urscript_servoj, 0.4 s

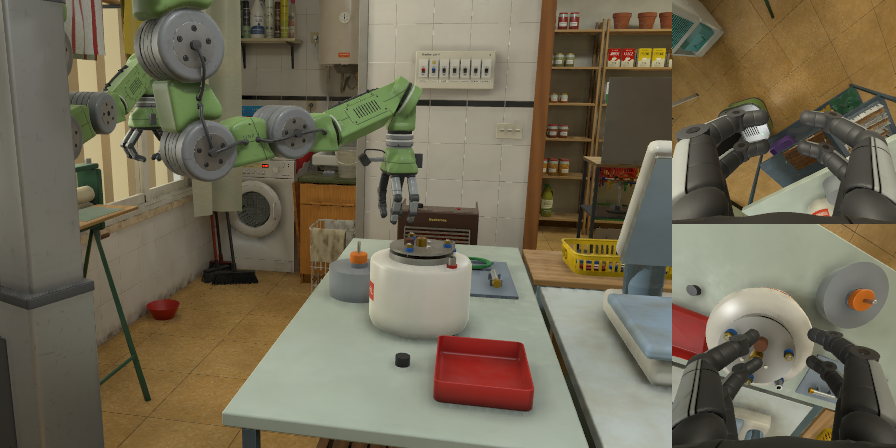R joints 20 9 77 22 53 -138 -12, 550 -370 238, 0 1 -100, 71 71 0, 53, tips 19 -34 146, 18 35 147, -18 35 146, -18 -35 146. L joints 23 9 84 25 109 161 -113, 525 387 304, 0 0 -100, 95 -31 0, 30, tips 18 23 131, 18 -23 131, -18 -23 131, -18 23 131. Torso joints 784. Base. Camera -651 -946 503, 83 51 -21, 52 -85 1
servoj([0.3560, 0.1595, 1.3495, 0.3785, 0.9279, -2.4168, -0.2169]) # right
rq_move(148) # right
set_thumb([0.019, -0.034, 0.146]) # right
set_index([0.018, 0.035, 0.147]) # right
set_middle([-0.018, 0.035, 0.146]) # right
set_ring([-0.018, -0.035, 0.146]) # right
servoj([0.4063, 0.1604, 1.4594, 0.4288, 1.9012, 2.8018, -1.9668]) # left
rq_move(195) # left
set_thumb([0.018, 0.023, 0.131]) # left
set_index([0.018, -0.023, 0.131]) # left
set_middle([-0.018, -0.023, 0.131]) # left
set_ring([-0.018, 0.023, 0.131]) # left
set_torso([0.784])
set_base([0.000, 0.000, 0.0000])

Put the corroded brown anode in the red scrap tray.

servoj([0.4207, 0.0892, 1.4389, 0.3653, 0.9332, -2.4310, -0.1179]) # right
set_thumb([0.019, -0.034, 0.147]) # right
set_index([0.018, 0.034, 0.147]) # right
servoj([0.4056, 0.1624, 1.4560, 0.4302, 1.9015, 2.8005, -1.9653]) # left
rq_move(196) # left
set_base([0.000, 0.000, -0.0001])
